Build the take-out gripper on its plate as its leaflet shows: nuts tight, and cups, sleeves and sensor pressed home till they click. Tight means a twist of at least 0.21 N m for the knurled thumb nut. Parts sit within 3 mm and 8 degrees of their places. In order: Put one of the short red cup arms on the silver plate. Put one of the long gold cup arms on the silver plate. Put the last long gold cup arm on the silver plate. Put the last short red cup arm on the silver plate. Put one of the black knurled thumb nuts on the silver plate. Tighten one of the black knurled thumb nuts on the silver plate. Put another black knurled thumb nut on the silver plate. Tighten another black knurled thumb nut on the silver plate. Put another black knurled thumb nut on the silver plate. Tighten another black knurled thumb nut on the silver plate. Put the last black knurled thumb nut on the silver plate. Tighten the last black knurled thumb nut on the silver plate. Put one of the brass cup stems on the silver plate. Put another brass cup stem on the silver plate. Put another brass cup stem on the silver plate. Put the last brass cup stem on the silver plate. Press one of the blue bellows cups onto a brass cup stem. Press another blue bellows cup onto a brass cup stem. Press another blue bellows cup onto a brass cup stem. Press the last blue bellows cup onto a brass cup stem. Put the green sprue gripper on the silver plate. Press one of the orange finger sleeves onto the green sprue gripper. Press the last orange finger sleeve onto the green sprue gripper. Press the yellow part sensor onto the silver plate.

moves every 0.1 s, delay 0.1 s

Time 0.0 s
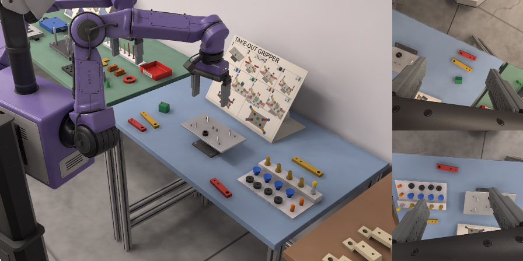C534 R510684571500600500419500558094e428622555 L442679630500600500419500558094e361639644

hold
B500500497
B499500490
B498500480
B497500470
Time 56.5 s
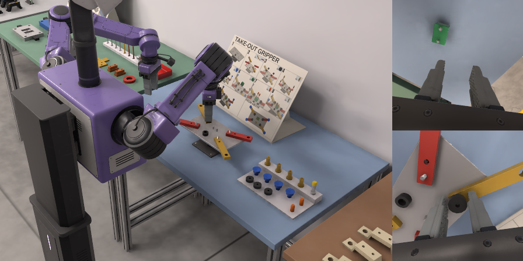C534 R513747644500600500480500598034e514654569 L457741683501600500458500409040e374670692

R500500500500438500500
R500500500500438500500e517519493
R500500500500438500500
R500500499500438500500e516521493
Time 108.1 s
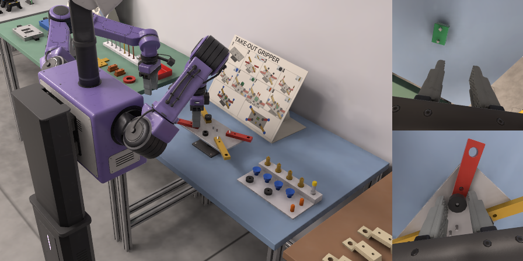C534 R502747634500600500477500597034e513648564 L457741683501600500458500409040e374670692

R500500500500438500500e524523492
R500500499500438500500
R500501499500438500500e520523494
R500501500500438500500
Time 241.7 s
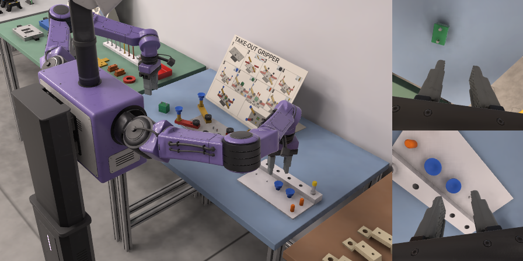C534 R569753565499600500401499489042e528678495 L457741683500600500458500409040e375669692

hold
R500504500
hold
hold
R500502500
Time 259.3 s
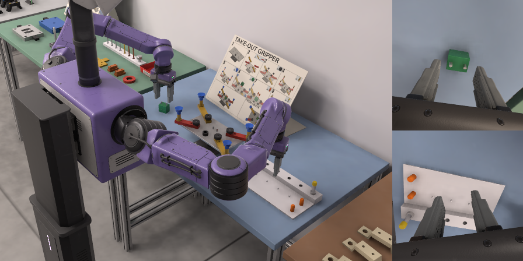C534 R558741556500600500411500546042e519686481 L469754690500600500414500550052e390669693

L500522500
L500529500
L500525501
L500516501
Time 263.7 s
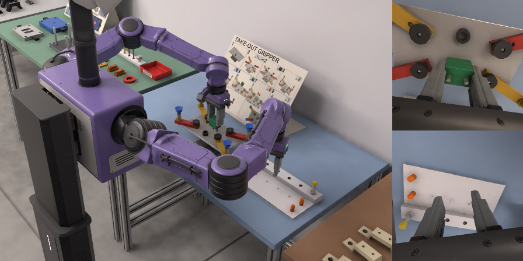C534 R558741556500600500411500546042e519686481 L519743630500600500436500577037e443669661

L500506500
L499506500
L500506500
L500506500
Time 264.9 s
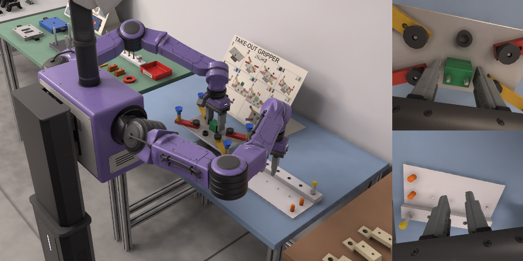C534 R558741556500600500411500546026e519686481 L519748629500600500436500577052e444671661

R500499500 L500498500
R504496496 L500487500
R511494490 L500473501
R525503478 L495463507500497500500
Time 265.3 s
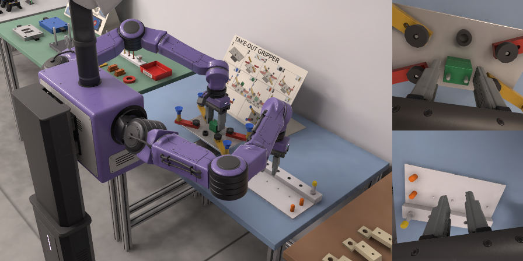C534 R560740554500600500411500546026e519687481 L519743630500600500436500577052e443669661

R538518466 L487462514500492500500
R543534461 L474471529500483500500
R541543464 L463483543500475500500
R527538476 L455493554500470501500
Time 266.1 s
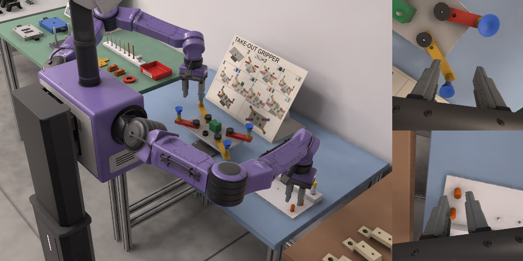C534 R577757538499600500411499546026e518690480 L495731661501600499404501528052e415660683

L452501555500468501500
L452501556500468501500
L452504556500468501500
L457514550500471501500
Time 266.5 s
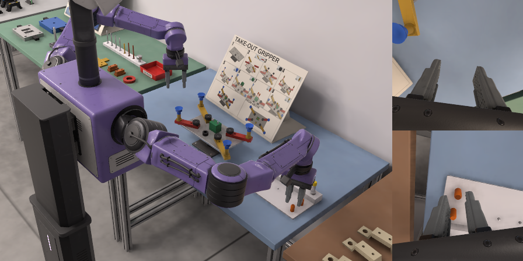C534 R577757538499600500411500546026e518690480 L478731681501600499401501487052e395661689

L464525541500476501500
L477527526501485501500
L490521512501493501500
L498511503
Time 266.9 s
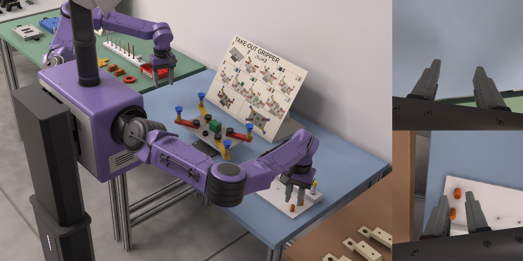C534 R577757538500600500411500546026e518691480 L468740693501600500406501465052e386666692

L500504500
hold
R499500500
hold
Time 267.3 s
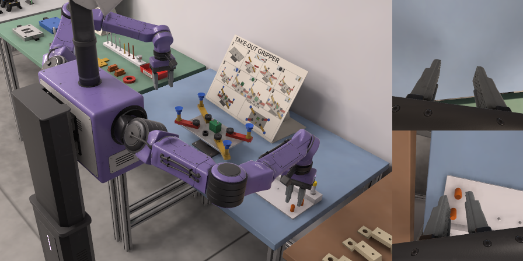C534 R577757538500600500411500546026e518691480 L468741693500600500406500465052e386666692

R500501500
R500507500
R500515500
R500519500
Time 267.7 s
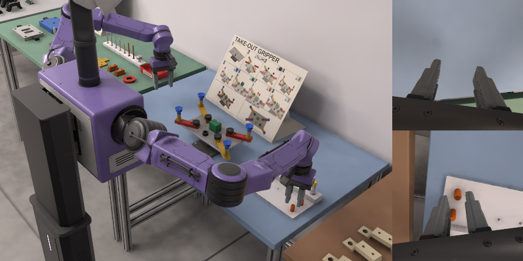C534 R577760538500600500411500546026e518690480 L468741693500600500406500465052e386666692

R500518500
R500512501
hold
R500501500
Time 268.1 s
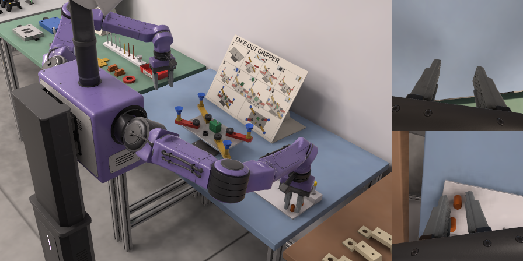C534 R577765538499600500411500546026e519688481 L468741693500600500406500465052e386666692

hold
hold
R500499500500500499474
hold
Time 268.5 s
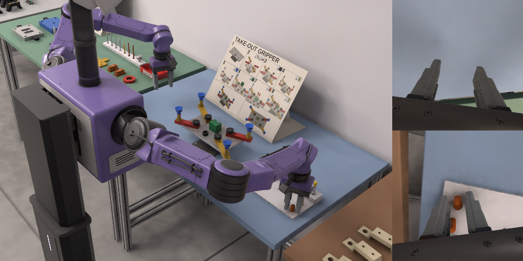C534 R577765538500600500411500546015e519689481 L468741693500600500406500465052e386666692

hold
hold
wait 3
R500493500
R499485502
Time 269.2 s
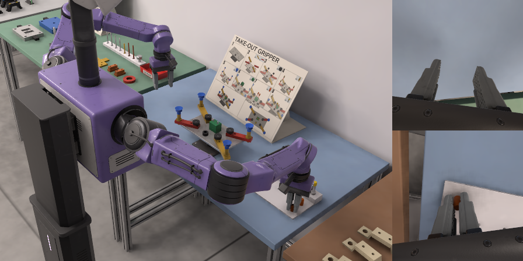C534 R577764538500600500411501546012e519689481 L468741693500600500406500465052e386666692

R491475514500495500500
R481469528500490501500
R471470542500484500500
R465476551500481500500
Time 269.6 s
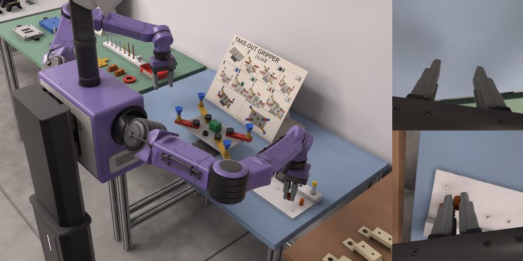C534 R572754547501600500407501536012e520686482 L468741693500600500406500465052e386666692

R462482555500480501500
R461484556500479501500
R461485557501479501500
R461485558501479501500e512469540
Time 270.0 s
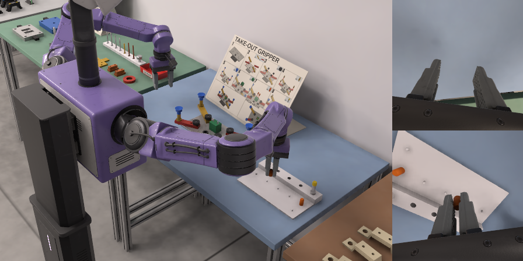C534 R558747568500600499401501510012e525672494 L468741693500600500406500465052e386666692

R461484558501479501500e511473543
R461484557501479500500e509476546
R461484557501479500500e506477548
R461484557501479500500e503480551
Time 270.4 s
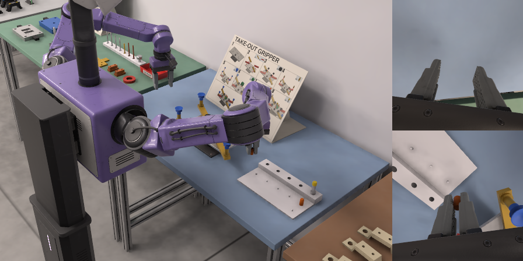C534 R544741589501600499401501483012e529661511 L468741693500600500406500465052e386666692

R461484558501479501500e500483553
R462484558501479501500e498486553
R462484558501480501500e495489554
R461485557501480501500e492492554
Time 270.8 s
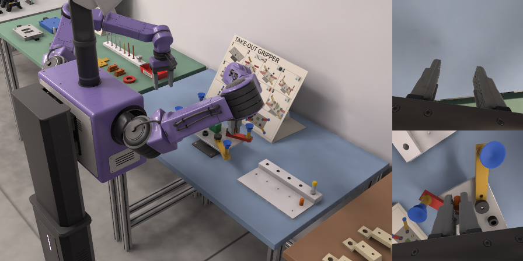C534 R531736611500600499409500458012e529655531 L468741693500600500406500465052e386666692

R463489554501481500500e490497551
R466494550501482500500e490502547
R476503537501487500500
R486510522501492501500
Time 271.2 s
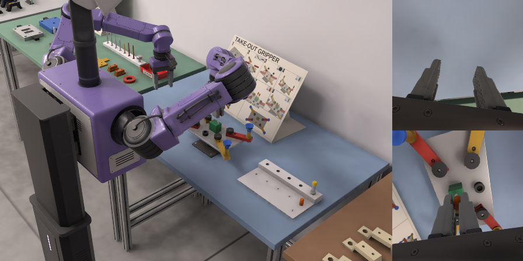C534 R518733629500600499421500439012e526655549 L468741693500600500406500465052e386666692

R495512510
R499508503
R500504500501499500500
R500501500
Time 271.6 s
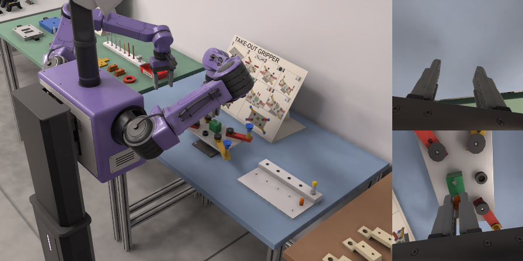C534 R517736632500600500423500436012e526657552 L468741693500600500406500465052e386666692

hold
hold
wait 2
R500502500
R500504500
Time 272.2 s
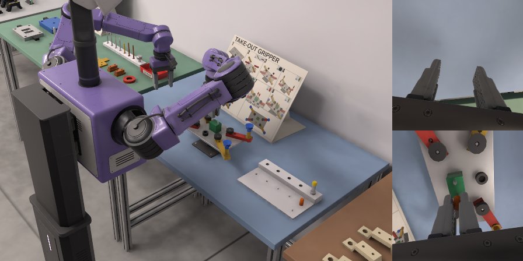C534 R517737632500600500423500436012e526657552 L468741693500600500406500465052e386666692

R500506500
R500506500
R500506499
R500506499
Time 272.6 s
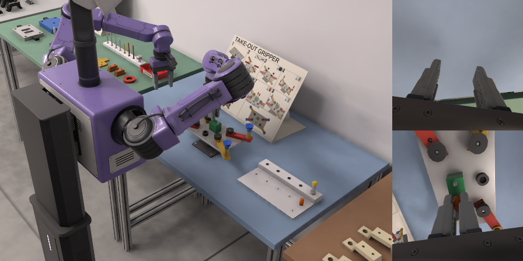C534 R517739632500600500423500436012e526658552 L468741693500600500406500465052e386666692

R500506500
R500506500
R500505500
R499504500
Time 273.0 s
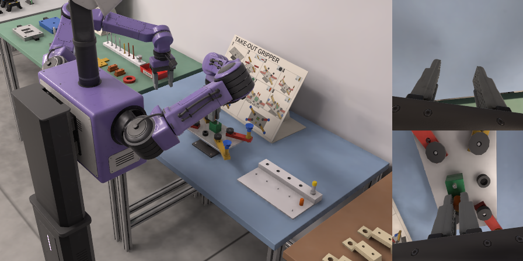C534 R517741632500600500423500436012e526659553 L468741693500600500406500465052e386666692

R499505500
R500507500
R500508500
R500510500
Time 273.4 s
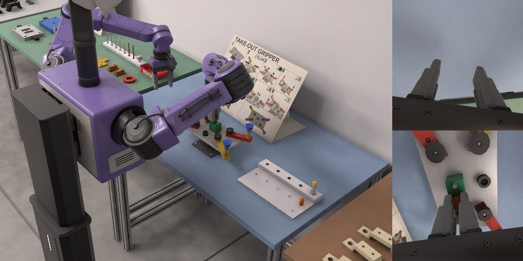C534 R517741632500600501423501436012e526659553 L468741693500600500406500465052e386666692

R500511500
R501501501500500500500
R501500500
hold
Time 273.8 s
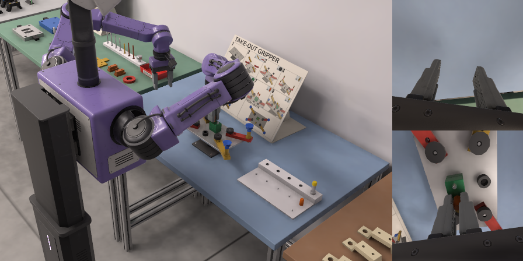C534 R517741632500600501423501436012e526658553 L468741693500600500406500465052e386667692

R500500500500500500500
hold
hold
R500500500500500500514
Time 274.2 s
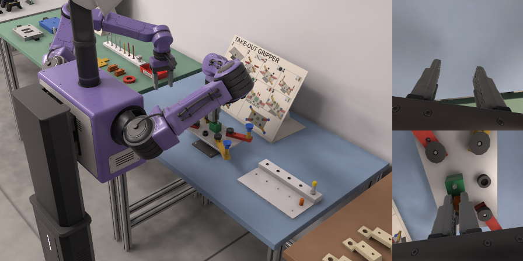C534 R517741632500600500424500436012e526658553 L468741693500600500406500465052e386666692

hold
hold
hold
hold
R499493499
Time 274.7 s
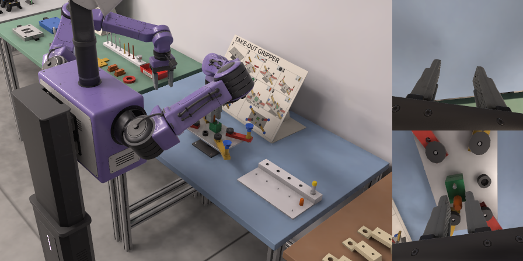C534 R517741632500600500424500436026e526658553 L468741693500600500406500465052e386666692

R500484499
R508478490
R519478477
R532488462e512500458
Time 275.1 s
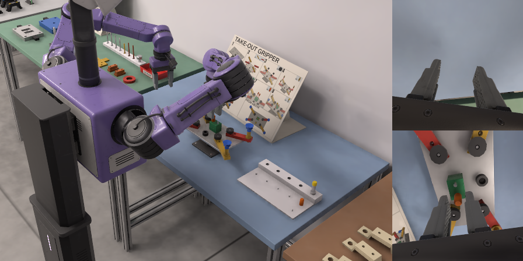C534 R520734628500600500423501436026e526655548 L468741693500600500406500465052e386666692

R540499452e515508450
R545509446e514514447
R545513445e511517447
R545513446e507519448
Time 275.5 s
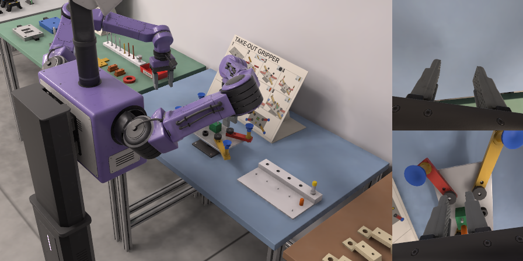C534 R535736609500600501423501436026e531659528 L468741693500600500406500465052e386666692

R545513446499500500500e504520450
R545513446e501522452
R545514445e498524454
R545514445
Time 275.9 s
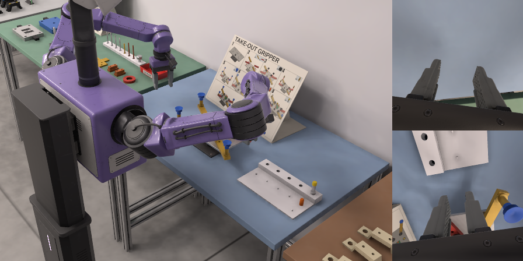C534 R551740589500600501424500435026e531667509 L468741693500600500406500465052e386666692

R545513445
R546513445
R545513446
R546514446
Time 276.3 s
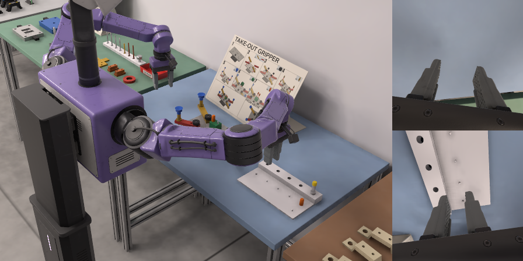C534 R567745569500600501424500436026e527676496 L468741693500600500406500465052e386666692

R546514446
R543519449
R537525454
R526525468
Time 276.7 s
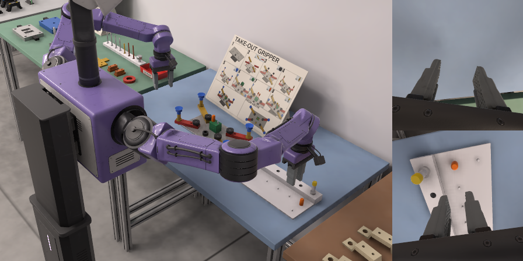C534 R582752550499600501424500436026e525681490 L468741693500600500406500465052e386666692

R514519483
R505511495
hold
hold
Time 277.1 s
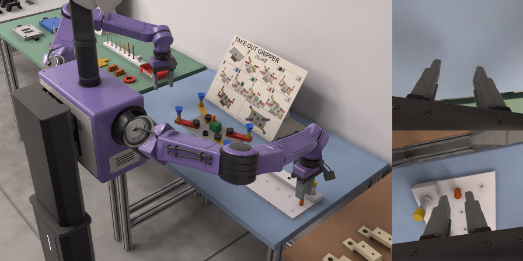C534 R586757545500600500424500436026e525682490 L468741693500600500406500465052e386666692

hold
hold
R500508500
R499516500e502505502
R499520500e502507502
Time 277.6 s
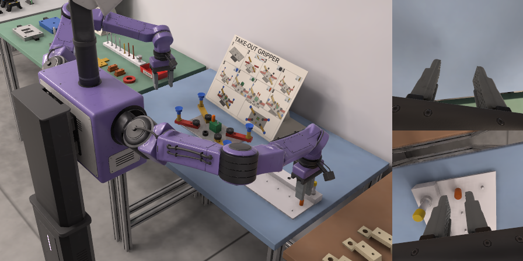C534 R586759545500600500424500436026e526683491 L468741693500600500406500465052e386666692

R500518500e502506502
R500511500e501500502
R500505500e501498502
hold
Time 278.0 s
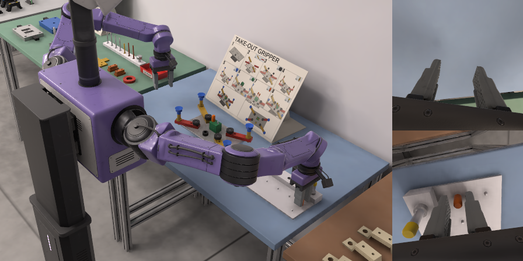C534 R586765545500600500424500436026e527684492 L468741693500600500406500465052e386666692

hold
hold
R500500500500500500474
hold
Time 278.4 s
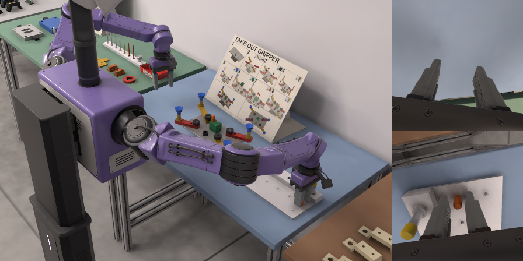C534 R586765545500600500424500436026e527684492 L468741693500600500406500465052e386666692

hold
hold
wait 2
R500498500
R500491500
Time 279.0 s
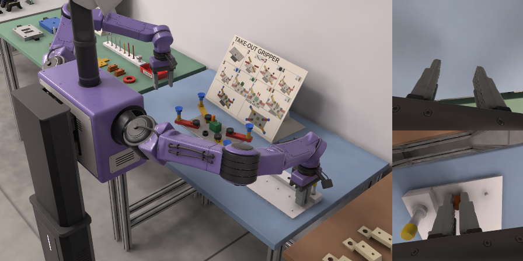C534 R586765545500600500424500436012e527684492 L468741693500600500406500465052e386666692

R497482502
R487473515
R475468530
R464470544
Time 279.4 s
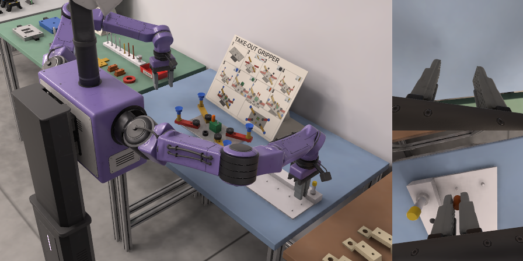C534 R582756550500600500423501436012e526682490 L468741693500600500406500465052e386666692

R457476551e506487514
R455481554
R454483555
R454483555
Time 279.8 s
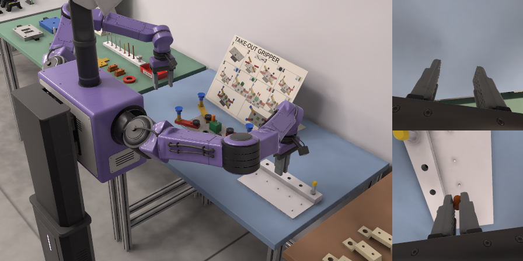C534 R566748570501600500423500436012e528676497 L468741693500600500406500465052e386666692

R453483555
R453482555e506475539
R453482555e505478543
R454483555e502478547
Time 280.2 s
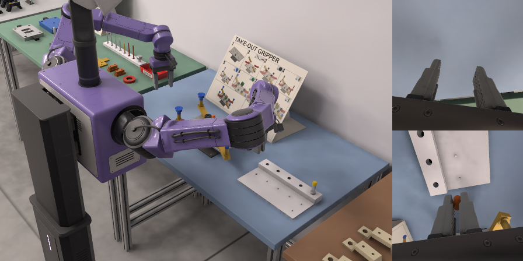C534 R550741591501600499423500436012e531666512 L468741693500600500406500465052e386666692

R454483556e499478550
R454483556e495479552
R454483556e491481553
R455487553e489485552
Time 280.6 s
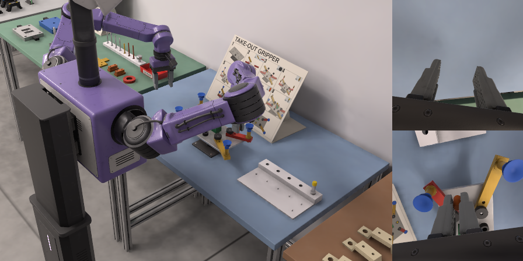C534 R533735612500600499423500436012e530658531 L468741693500600500406500465052e386666692

R459492548e488490548
R470502536
R482510523
R492512510
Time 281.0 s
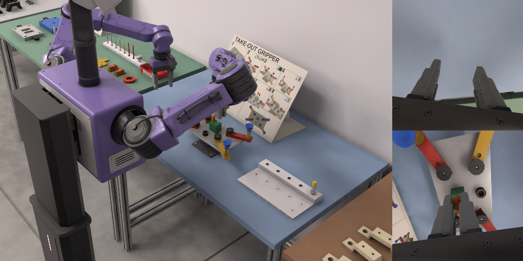C534 R522734626500600499424500436012e527656546 L468741693500600500406500465052e386666692

R497508503
R499504500
hold
hold
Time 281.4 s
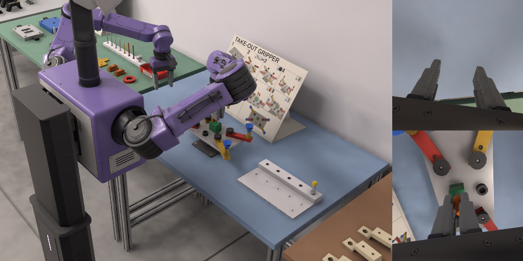C534 R521736627500600500423500436012e527656547 L468741693500600500406500465052e386666692

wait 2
R501500500
R501502500
R500504500
R500506500
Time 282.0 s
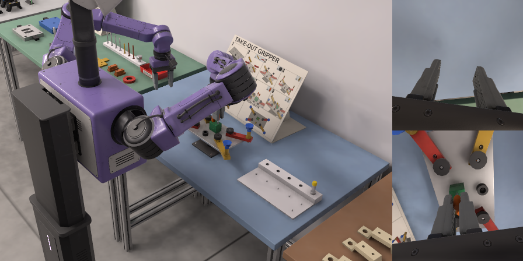C534 R521737627500600500424500436012e527657547 L468741693500600500406500465052e386666692

R500506500
R500507500
R500507500
R500506500
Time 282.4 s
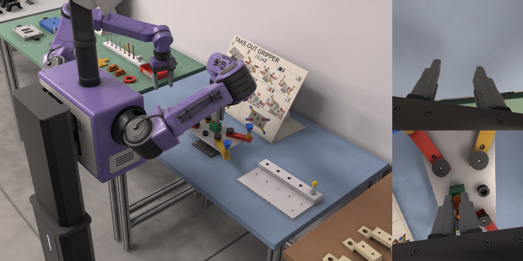C534 R521739627500600500424500436012e527657548 L468741693500600500406500465052e386666692

R500505500
R500504500
R500504499
R500505499
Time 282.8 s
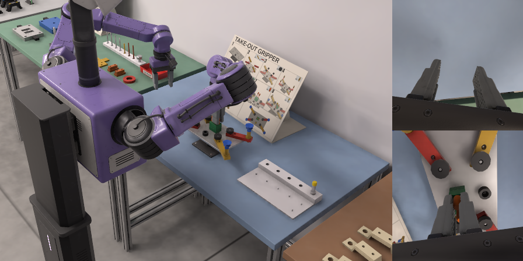C534 R521741627500600500423500436012e527658548 L468741693500600500406500465052e386666692

R500506499
R500508499
R500509499
R500511499
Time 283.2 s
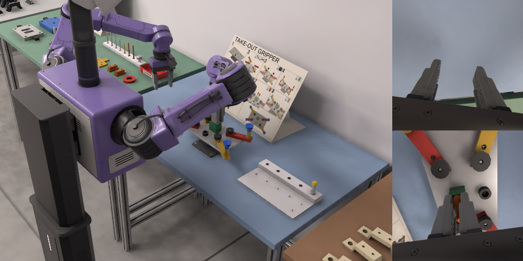C534 R521741627501600501423501436012e527658548 L468741693500600500406500465052e386666692

R500512499
R501500501500500500500
R501500500
hold
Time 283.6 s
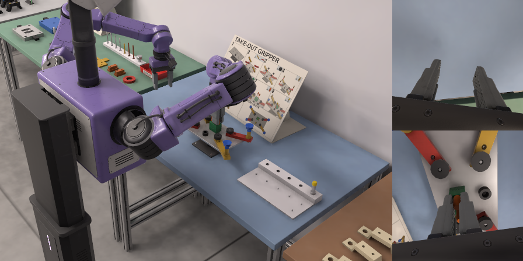C534 R521741627500600501423501436012e527658548 L468741693500600500406500465052e386667692

R501500500500500500500
hold
hold
R500500500500500500518
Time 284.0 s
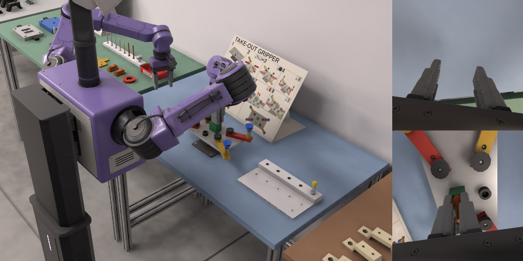C534 R521741627500600500424500436012e527658548 L468741693500600500406500465052e386666692

hold
hold
hold
R499498499
R500489499
